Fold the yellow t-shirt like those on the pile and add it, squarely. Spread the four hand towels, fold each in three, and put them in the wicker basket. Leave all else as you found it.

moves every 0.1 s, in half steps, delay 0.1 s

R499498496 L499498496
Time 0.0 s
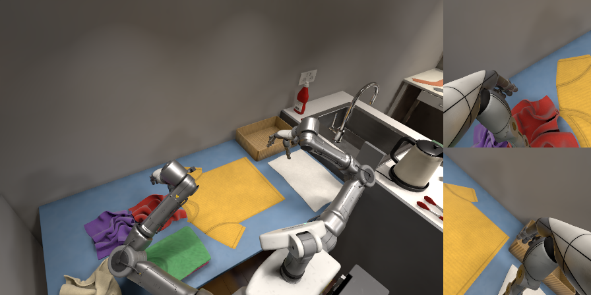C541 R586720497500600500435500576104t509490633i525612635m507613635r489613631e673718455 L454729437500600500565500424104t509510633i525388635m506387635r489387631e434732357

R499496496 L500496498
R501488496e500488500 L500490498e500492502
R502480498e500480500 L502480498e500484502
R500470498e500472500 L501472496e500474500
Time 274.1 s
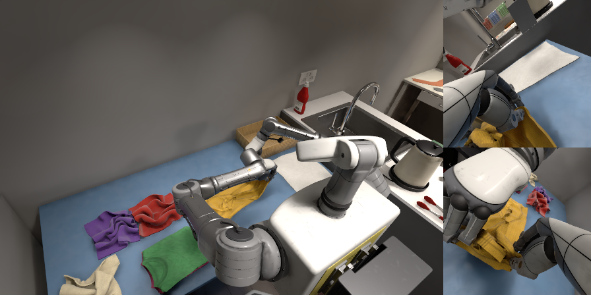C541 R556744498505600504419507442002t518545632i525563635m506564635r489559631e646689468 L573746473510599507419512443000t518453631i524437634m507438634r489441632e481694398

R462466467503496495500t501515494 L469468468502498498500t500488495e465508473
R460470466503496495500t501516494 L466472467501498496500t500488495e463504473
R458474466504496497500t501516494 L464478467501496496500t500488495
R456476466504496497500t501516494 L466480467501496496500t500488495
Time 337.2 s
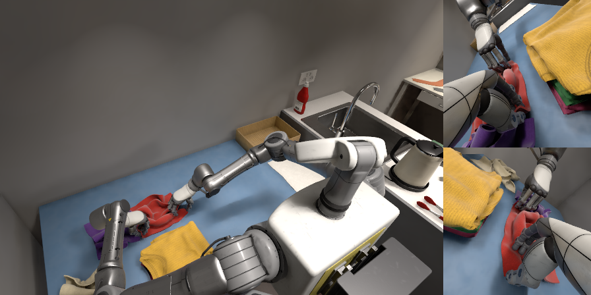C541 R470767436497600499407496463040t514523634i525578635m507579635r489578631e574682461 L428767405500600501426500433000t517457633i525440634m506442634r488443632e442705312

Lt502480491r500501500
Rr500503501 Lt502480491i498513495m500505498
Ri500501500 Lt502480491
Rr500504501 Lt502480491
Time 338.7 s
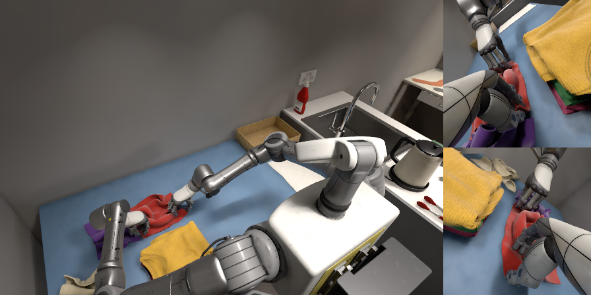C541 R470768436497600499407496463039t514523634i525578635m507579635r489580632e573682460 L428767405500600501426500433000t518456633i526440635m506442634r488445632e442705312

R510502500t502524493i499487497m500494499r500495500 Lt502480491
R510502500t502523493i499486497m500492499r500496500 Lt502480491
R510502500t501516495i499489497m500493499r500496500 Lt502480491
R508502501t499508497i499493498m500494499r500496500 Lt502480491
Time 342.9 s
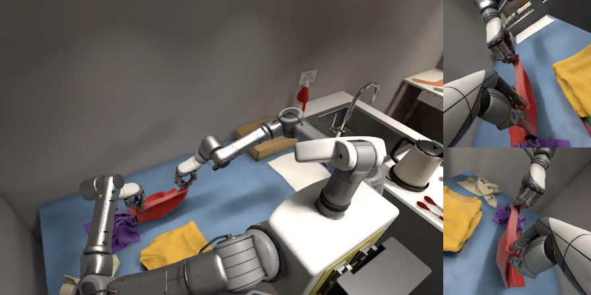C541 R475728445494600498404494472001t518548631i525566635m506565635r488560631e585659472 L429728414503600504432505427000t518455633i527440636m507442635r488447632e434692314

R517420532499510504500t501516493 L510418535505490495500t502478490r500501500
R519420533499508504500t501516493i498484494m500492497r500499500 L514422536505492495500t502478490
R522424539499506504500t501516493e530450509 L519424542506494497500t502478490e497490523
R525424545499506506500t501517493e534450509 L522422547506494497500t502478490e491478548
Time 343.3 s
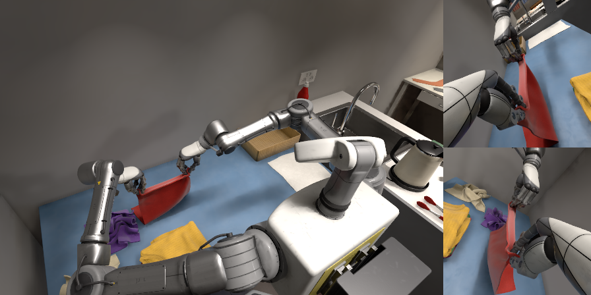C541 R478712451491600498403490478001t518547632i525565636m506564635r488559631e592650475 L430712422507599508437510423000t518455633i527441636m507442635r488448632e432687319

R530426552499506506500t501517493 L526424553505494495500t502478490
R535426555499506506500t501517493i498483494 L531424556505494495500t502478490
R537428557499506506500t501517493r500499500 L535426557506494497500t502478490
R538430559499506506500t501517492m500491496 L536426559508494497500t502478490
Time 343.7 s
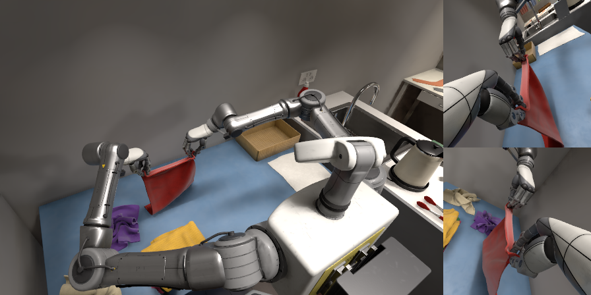C541 R484696463486599498403486483001t518548632i525565636m506565636r488558631e602640477 L436697433509599512441515421000t518455633i527441636m507442635r488448632e430683328

R540432561499506506500t501517492 L538430559508492497500t502478490
R540434561499506506500t501517492 L540434559506492497500t502478490
R542438560499508506500t501517492e540474500 L542436560506492497500t502478490
R544440560501508506500t501517492 L542438560506494497500t502478490
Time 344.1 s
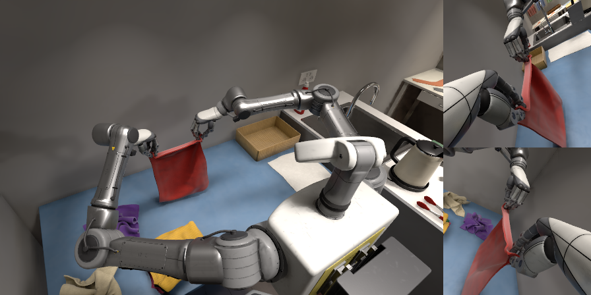C541 R491682476481598497403481487001t518548632i526565636m507565636r488558631e612634478 L443683446511598516445519419000t518455633i527441636m507442635r488448632e430678340

R546442560501506504500t501517492 L544442560506494497500t502478490
R548446561499506504500t501517492 L546446560506492497500t502478490
R550450561499508504500t501517492 L550448561506492497500t502478490
R550452561501508504500t501517492 L552450561506492499500t502478490
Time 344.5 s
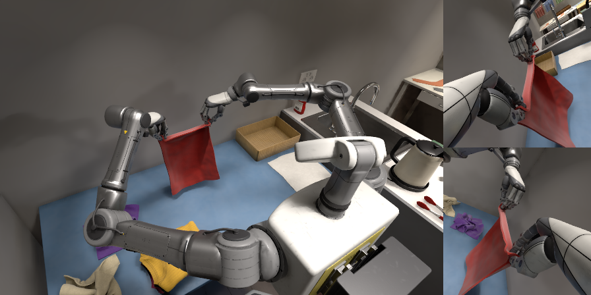C541 R501670491476597498403476493001t518548632i526565636m507565636r488558631e624630478 L453670461512597520451523416000t518455633i527441636m507442635r488448632e433672356

R545460552500506502500t501517492e524490496 L545460552504492499500t502478490
R534470537500504502500t501517492 L532472537504494499500t502478490
R519482517t501517492 L519484519t502478490
Rt501517492 L507492505t502478490
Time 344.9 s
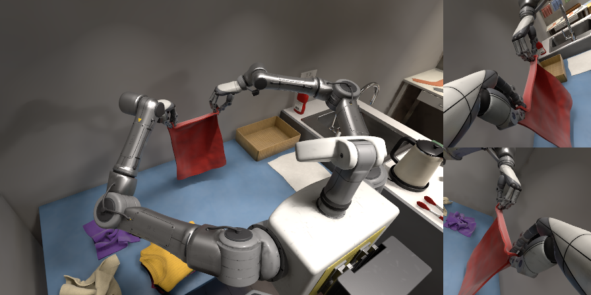C541 R508664499475597499403475496001t518548632i526565636m507565636r488558631e629628477 L460665470512597522454525415000t518455633i527441636m507442635r488448632e436669364

R500498498t501517492 Lt502478490
Rt501517492 Lt502478490
R502498498500502500500t501517492 Lt502478490
Rt501517492 Lt502478490
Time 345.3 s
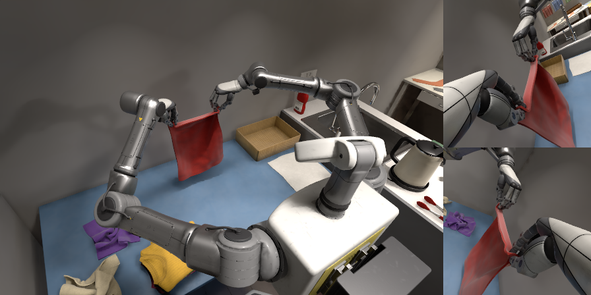C541 R508663500475597499403475496001t518548632i526565636m507565636r488558631e629628477 L460664470512597523454526415000t518455633i527441636m507442635r488448632e436669365

Rt501517492 Lt502478490
Rt501517492 Lt502478490
Rt501517492 Lt502478490
Rt501517492 Lt502478490
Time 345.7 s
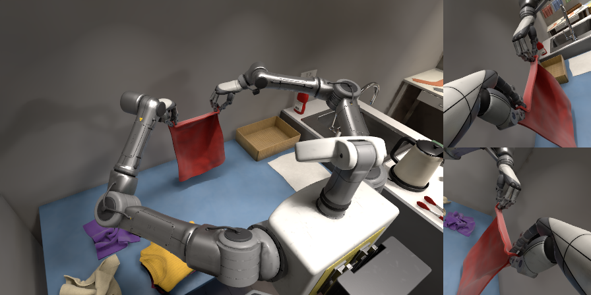C541 R508663500475597499403475497001t518548632i526565636m507565636r488558631e630628477 L460664470512597523454526415000t518455633i527441636m507442635r488448632e436669365

Rt501517492 Lt502478490
Rt501517492 Lt502478490
Rt501517492 Lt502478490
Rt501517492 Lt502478490
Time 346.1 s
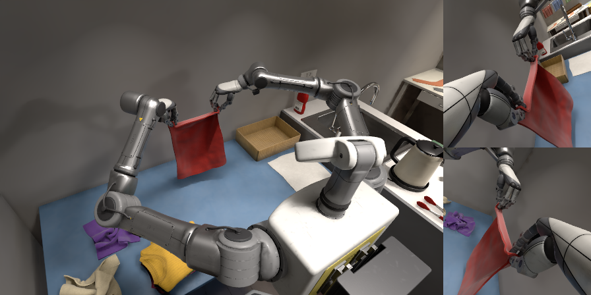C541 R508663500475597499403475497001t518548632i526565636m507565636r488558631e630628477 L460664470512597523454526415000t518455633i527441636m507442635r488448632e436669364

Rt501517492 Lt502478490
Rt501517492 Lt502478490
Rt501517492 Lt502478490
Rt501517492 Lt502478490
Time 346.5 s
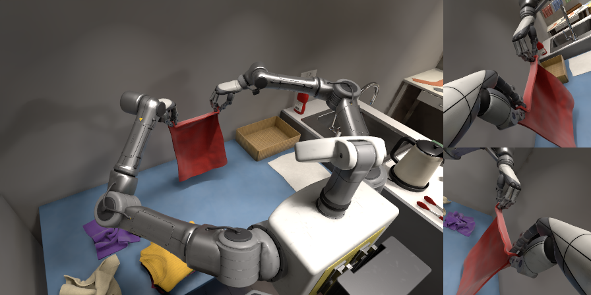C541 R508663500475597499403475497001t518548632i526565636m507565636r488558631e629628477 L460664470512597523454526415000t518455633i527441636m507442635r488448632e436669364

Rt501517492 Lt502478490
Rt501517492 Lt502478490
Rt501517492 Lt502478490
Rt501517492 Lt502478490
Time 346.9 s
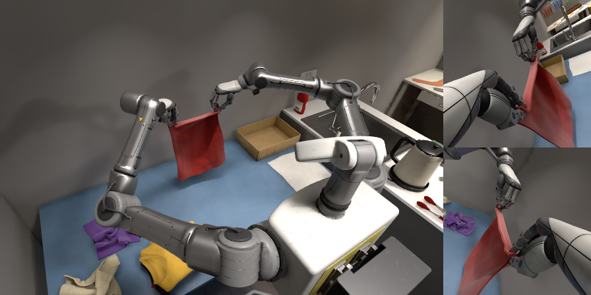C541 R508663500475597499403475497001t518548632i526565636m507565636r488558631e629628477 L460664470512597523454526415000t518455633i527441636m507442635r488448632e436669364

Rt501517492 Lt502478490
Rt501517492 Lt502478490
Rt501517492 Lt502478490
Rt501517492 Lt502478490
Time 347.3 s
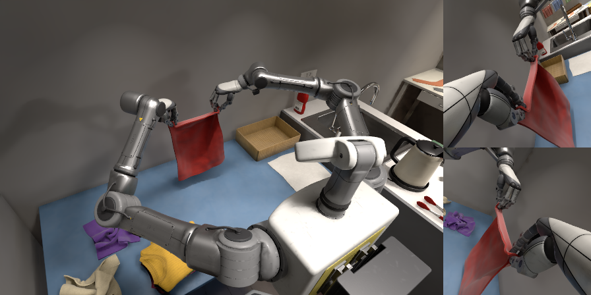C541 R508663500475597499403475497001t518548632i526565636m507565636r488558631e629628477 L460664470512597523454526415000t518455633i527441636m507442635r488448632e436669364

Rt501517492 Lt502478490
Rt501517492 Lt502478490
Rt501517492 Lt502478490
Rt501517492 Lt502478490
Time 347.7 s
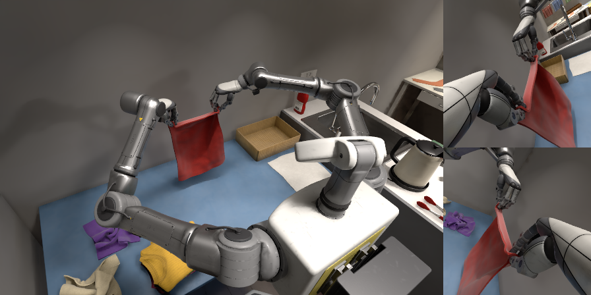C541 R508663500475597499403475497001t518548632i526565636m507565636r488558631e629628477 L460664470512597523454526415000t518455633i527441636m507442635r488448632e436669364

Rt501517492 Lt502478490
Rt501517492 Lt502478490
Rt501517492 Lt502478490
Rt501517492 Lt502478490
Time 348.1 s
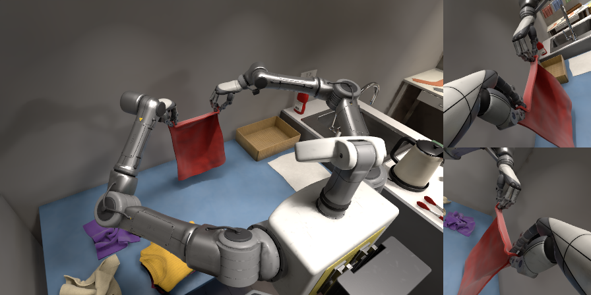C541 R508663500475597499403475497001t518548632i526565636m507565636r488558631e629628477 L460664470512597523454526415000t518455633i527441636m507442635r488448632e436669364

Rt501517492 Lt502478490
Rt501517492 Lt502478490
R505498503t501517492 L505498503t502478490
R510498523t501517492 L509498521t502478490
R519498546t501517492 L517498544t502478490
R527500567t501517492 L524498565t502478490
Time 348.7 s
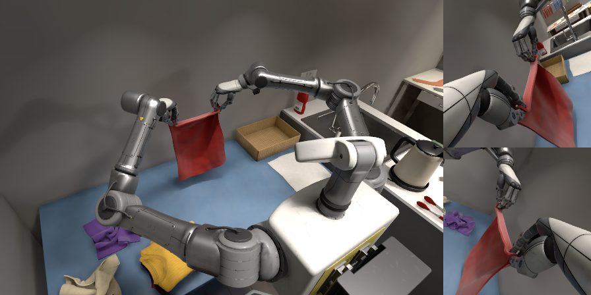C541 R509663502475597499403475497001t518548632i526565636m507565636r488558631e629628477 L461664472512597523454526415000t518455633i527441636m507442635r488448632e437668366

R533502578t501517492 L529500579t502478490
R531502578t501517492 L529500579t502478490
R528502573500502502500t501517492 L527500571t502478490
R524502565t501517492e470510505 L522498563t502478490
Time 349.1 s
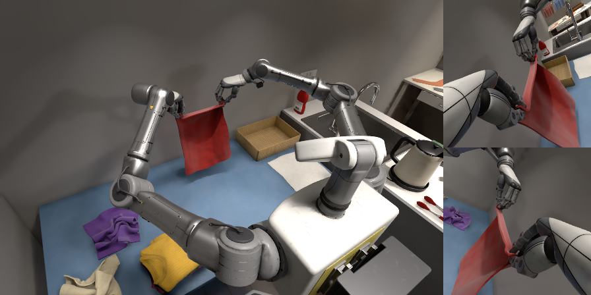C541 R514664517475597499403475497001t518548632i526565636m507565636r488558631e628632478 L466665487513597522454525415000t518455633i527441636m507442635r488448632e445665379

R522502559t501517492 L519500558t502478490
R517504556t501517492 L515504556t502478490
R515510554t501517492 L513510555t502478490
R512514551t501517492 L510514551t502478490
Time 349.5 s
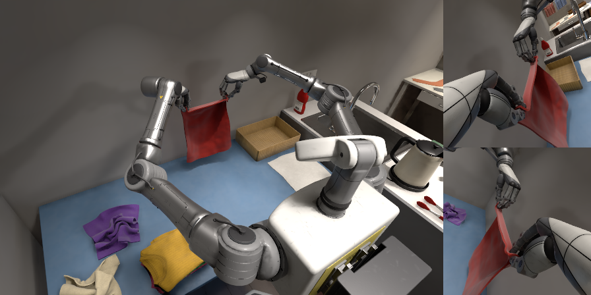C541 R519665533474596499404474498001t518548632i526565636m507565636r488558631e620635479 L470666503513597522454525415000t518455633i527441636m507442635r488448632e456659393

R512520541t501517492 L510520539502498500500t502478490
R512522522t501517492 L510522523t502478490
R514524502t501517492 L511526502t502478490
R519526481t501517492 L517530481t502478490
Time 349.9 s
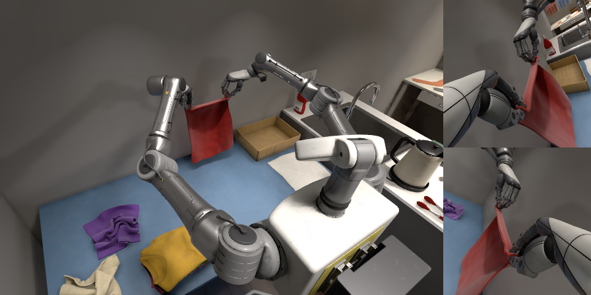C541 R521670541474596499404474498001t518548632i526565636m507565636r488558631e616638479 L472670511513597522454526415000t518455633i527441636m507442635r488448632e460658397

R527530463t501517492 L525536464t502478490
R531538453t501517492e561514499 L529538453t502478490
R533540450t501517492 L528542449t502478490
R528542449t501517492 L528544449t502478490
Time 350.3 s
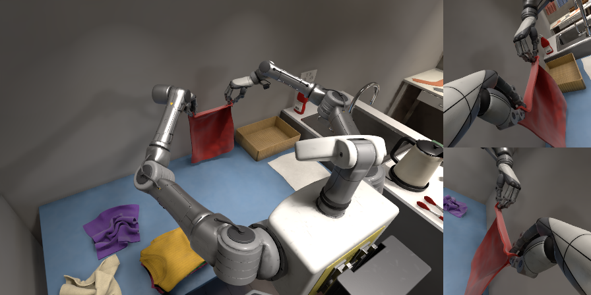C541 R526677536474597500403474498001t518548632i526565636m507565636r488557631e628641479 L477677506512597523454526415000t518455633i527441636m507442635r488448632e457668392

R528544449t501517492 L526546449t502478490
R528548449500500498500t501517492 L526548449t502478490
R530548447t501517492 L528550447498500500500t502478490
R531550442t501517492 L530552445t502478490
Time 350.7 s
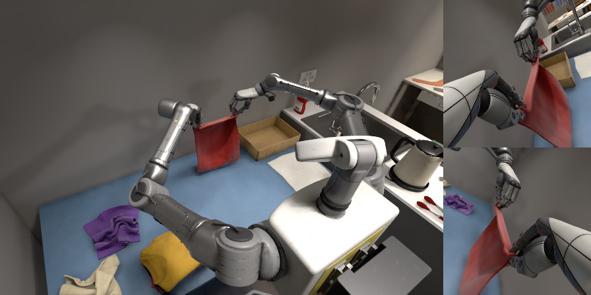C541 R532687526475597500403475498001t518548632i526565636m507565636r488557631e641643477 L484687496512596523455526415000t518455633i527441636m507442635r488448632e453679384

R531552440t501517492 L531554442t502478490
R533554440500500498500t501517492e541506488 L531556440498502500500t502478490
R533554440t501517492e537504488 L531556440496502501500t502478490
R533554440500498498500t501517492e533508489 L531556442496500501500t502478490
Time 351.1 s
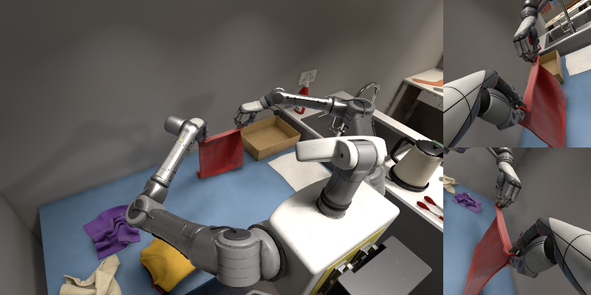C541 R539698515475597500403475498001t518548632i526565636m507565636r488557631e652645474 L490698485512597523454526415000t518455633i527441636m507442635r488448632e451691375

R533558440t501517492 L533558442t502478490
R533556440499500496500t501517492 L533558442496500501500t502478490
R533554440t501517492 L531556442t502478490
R533554440t501517492 L531556442t502478490
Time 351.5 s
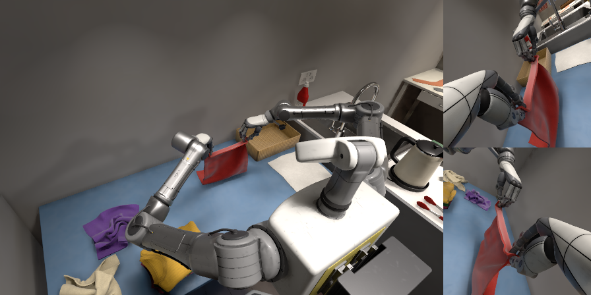C541 R547712502478597500403478498001t518548632i526565636m507565636r488557631e662646470 L499712472511597521454523414000t518455633i527441636m507442635r488448632e452704363

R533556440498500498500t501517492 L532554444498500502500t502478490
R531554442499500496500t501517492 L530552447496500503500t502478490
R530554445t501517492 L530552449t502478490
R528552447t501517492 L528552449t502478490
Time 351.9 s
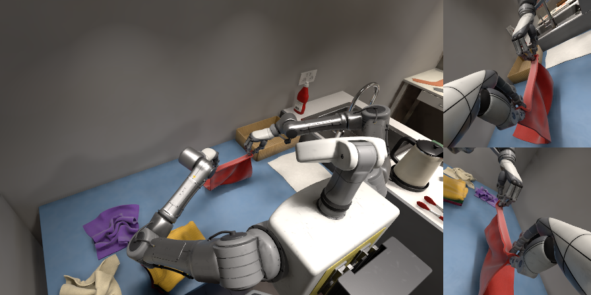C541 R554723490479598500402479498001t518548632i526565636m507565636r488557631e668650467 L505723460510598519454522414000t518455633i527441636m507442635r488448632e455713354

R528550447500500498500t501517492 L528552449498502500500t502478490
R528552447t501517492 L527552451496502501500t502478490
R528552449500500498500t501517492 L527550453496500503500t502478490
R526552449499500496500t501517492 L527552453t502478490
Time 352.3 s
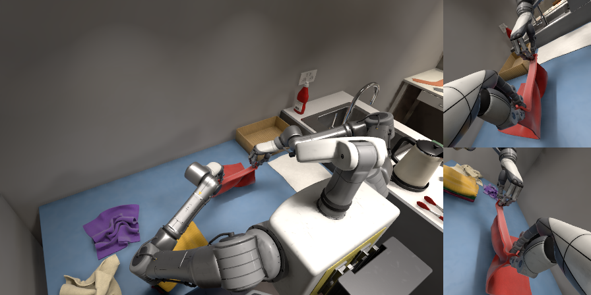C541 R559733482480598500402480498001t518548632i526565636m507565636r488557631e673655464 L511733452510598518453520414000t518455633i527441636m507442635r488448632e457719347

R526552449t501517492 L527552451496500501500t502478490
R526552449500500498500t501517492 L525550454496500501500t502478490
R527550451500500498500t501517492 L525548454t502478490
R525546454499500496500t501517492 L525548456496500503500t502478490
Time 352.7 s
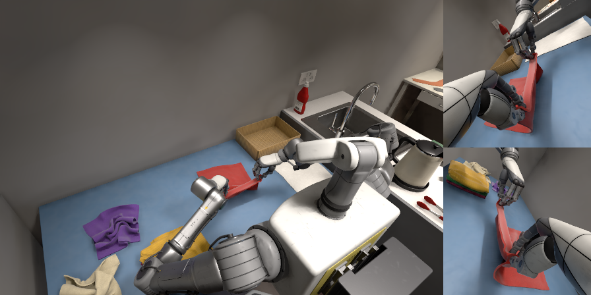C541 R565744472482598500402482498001t518548632i526565636m507565636r488557631e678665460 L517745442509598516454518413000t518455633i527441636m507442635r488448632e462725338

R523544456t501517492 L526546457t502478490
R522542458499500496500t501517492 L524540460496500503500t502478490
R522538458501500496500t501518492 L522536460496500503500t502478490
R520532462501498496500t501518492 L520532462496500503500t502478490
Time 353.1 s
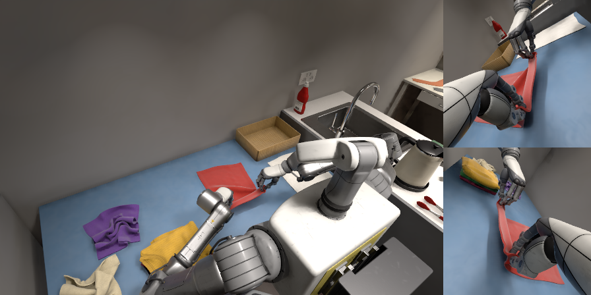C541 R571755462485599500401485498001t518548632i526564636m507565636r488557631e683675453 L523755433507599513453515413000t518455633i527441636m507442635r488448632e468732329

R519530465499498494500t501518492 L519532465496502503500t502478490
R517528465499498494500t501518492 L517528467494502503500t502478490
R517526467501498494500t501518492 L515526469494502503500t502478490
R517524469501496494500t501518492 L516524471494504503500t502478490
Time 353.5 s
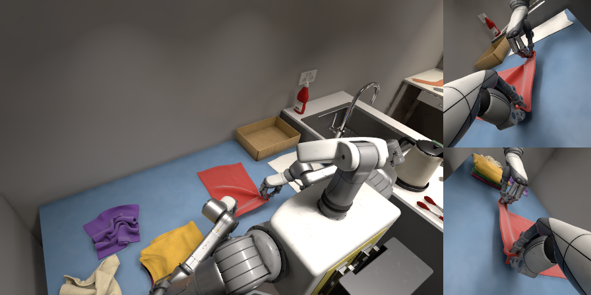C541 R574761456488599499401488497001t518548632i526564636m507565636r488557631e685678451 L526761426506599511452512413000t518455633i527441636m507442635r488448632e470734325

R514518473501496494500t501518492 L514520473494504503500t502478490
R511512478t501518492 L511514480t502478490
R506508485499498496500t501518492 L506508487496502503500t502478490
Rt501518492 Lt502478490
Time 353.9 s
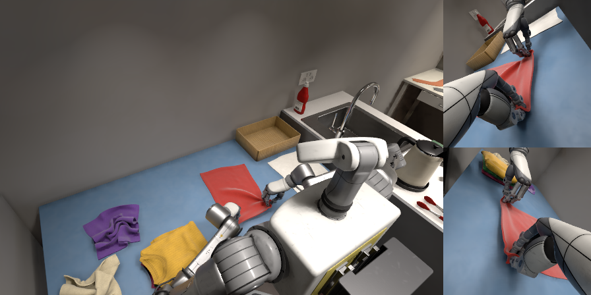C541 R578766451492600500400492495001t518548632i526565636m507565636r488557631e686681448 L530766421504600507450508414000t518455633i527441636m507442635r488448632e472735322

Rt501518492 L499500496t502478490
Rt501518492 Lt502478490
Rt501518492 Lt502478490
Rt501515494i497485495m500492497 Lt502479491i495515494r500499500
Rt501513495i497486495 Lt501487495i496510496m499505497r500496500
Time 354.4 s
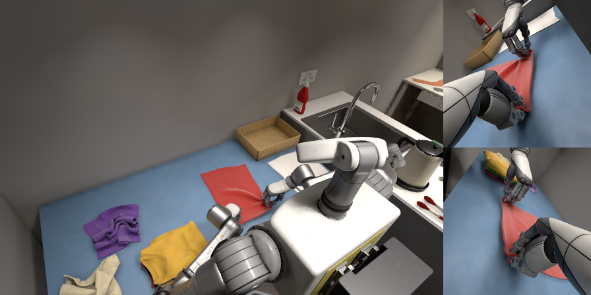C541 R578766450493600499400493494001t518548632i526564636m507565636r488557631e686681448 L530766421503600506450507414000t518455633i527441636m507442635r488448632e472735322

R500498500t500511495i498487495m500493497r500499500 Lt500499499i498503498m499500499r500493500
Rt500509496i498488496 Lt499504501i499500500m500498500r500492500
Rt500509497 L498500498t499505501i499499500m500498500r500493500
R500498498t500503499i498492497m499496498r500502500 L497500496t499507501i499497500m500496500r500494500
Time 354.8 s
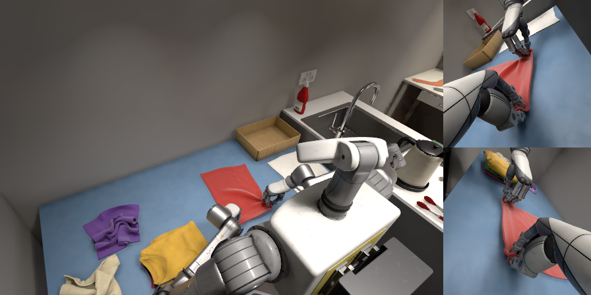C541 R578766450493600499400493494001t518547632i525564636m507564636r488557631e686681448 L530766421503600506450507414002t517458634i526439636m507440636r488441632e472735322

Rt499495501i499497499m499498499r500506500 Lt499506501i499497499
Rt498492501i500499499m500499499r500507500 Lt500503500
Rt499492502 Lt500500499i500499500
Rt499494501 Lt500499500
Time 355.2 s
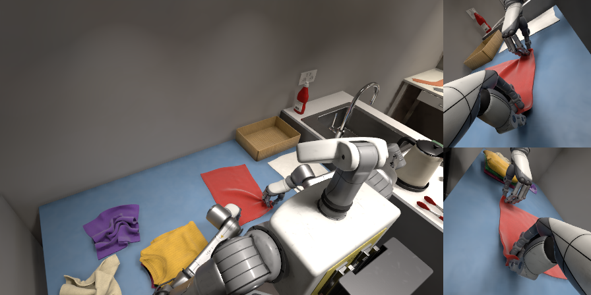C541 R578766450493600499400493494006t517540634i525563635m506563635r488563631e686681449 L530766420503600506450507414011t516464635i524436635m506436635r488436632e472735322

R502500498t499495501i500503500m500503500r500503500 Lt500502500i500498500m500498500r500497500
Rt500497500 L499500496i500498500
Rr500503500 Lm500497500r500497500
R502498498t500498499i500503500m500504500r500504500 L497500494t500503500i500497500m500497500r500497500
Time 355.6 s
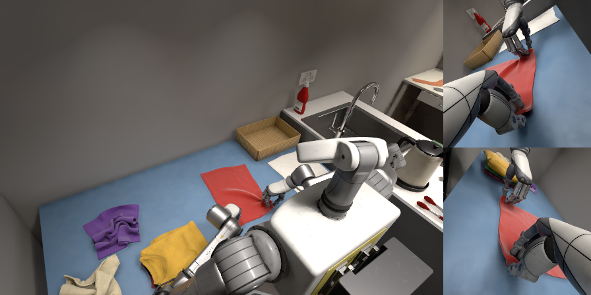C541 R579767450493600499400493494014t516535635i525566635m507565635r488566631e686681448 L530767420503600506450507414014t516465634i525434635m506435635r488434632e472735322

R504500497t500498500m500503500r500503500 L497500494t500502500
R506500497t499496500i500504500m500504500r500504500 L497500494t499504500i500496500m500496500r500496500
R506500497t500498500 L497500494t500502500i500498500m500498500r500498500
R506498497t499496500i500504500m500504500r500504500 L497500494t499504500i500496500m500496500r500496500
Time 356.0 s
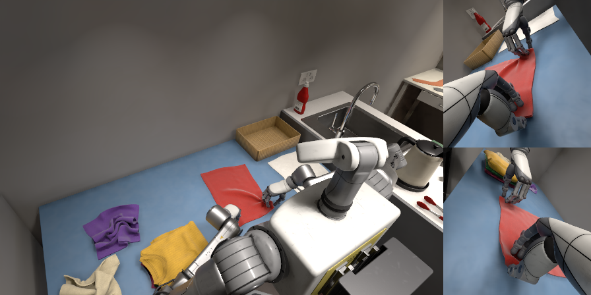C541 R579767450493600499400493494021t515532634i525569635m507569635r488570631e686681448 L529767420503600506450507414021t515468634i525431635m506431635r488430632e472735321

R506498497t500498500i500502500m500502500r500502500 L497500492t500501500i500498500m500499500r500499500
R506500497t499496500i500504500m500504500r500504500 L497500492t499504500i500496500m500496500r500496500
R506500499i500502500m500502500r500502500 L497500492t500502500i500499500m500499500r500499500
R508500499t499496500i500503500m500503500r500503500 L497498492t499504500i500496500m500496500r500496500
